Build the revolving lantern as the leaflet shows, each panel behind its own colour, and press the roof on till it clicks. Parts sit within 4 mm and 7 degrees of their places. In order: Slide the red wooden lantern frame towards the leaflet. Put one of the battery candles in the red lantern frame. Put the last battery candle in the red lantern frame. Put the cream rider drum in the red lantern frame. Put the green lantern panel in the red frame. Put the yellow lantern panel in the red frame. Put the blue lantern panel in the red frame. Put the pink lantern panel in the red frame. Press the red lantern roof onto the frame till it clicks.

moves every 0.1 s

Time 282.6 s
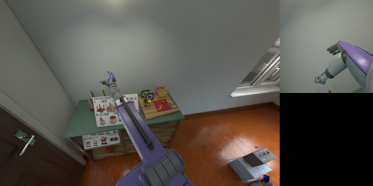C540 R424605429417520553542461582093t515490622i521603619m504605623r487605619l472601598e468611359

R501499500
B503503500
B511511500
B522522500
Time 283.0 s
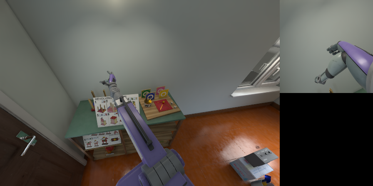C540 R422602434418520553543461582093t515490622i521603619m504605623r487605619l472602598e467609365

B531531500
B537538500
B539540500
B538539500
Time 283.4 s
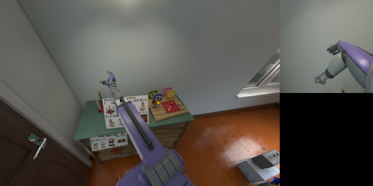C541 R421608428417520551541461582093t515490622i521603619m504605623r487605619l472602598e469614359

B534534500
B527527500
B516517500
hold
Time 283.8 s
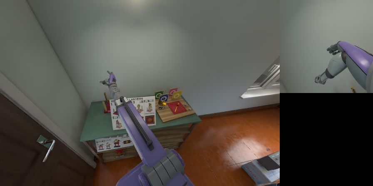C540 R422607431417520553542461582093t515490622i521603619m504605623r487605619l472602598e467613362

hold
hold
hold
hold
